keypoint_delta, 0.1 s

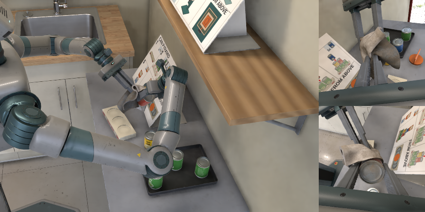R -2 998 1210, -43 78 44, 86 22 45, 58. L -51 993 1244, 72 55 -42, -58 14 -81, 9. Base. Camera 1225, 4 65 76, 100 -6 0

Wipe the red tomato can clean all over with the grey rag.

R500498500513511493485488506 L533443467490524517485525510 B500500500
